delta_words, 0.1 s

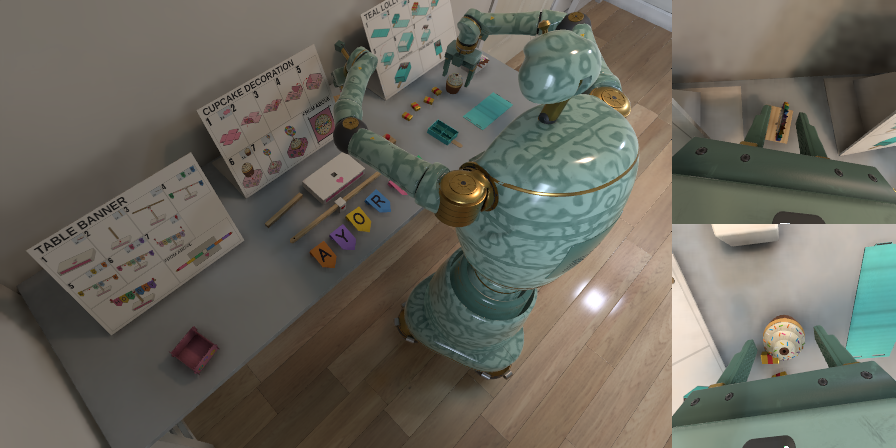R 435 1041 1234, 0 100 -1, 77 -1 -64, 80. L 24 980 1144, -26 78 56, 90 -1 43, 36. Base. Camera 1096, 0 86 51, 100 0 0

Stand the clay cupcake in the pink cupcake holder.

R down 1 tipaway 0 L down 16 away 1 tipaway 0 B500500500
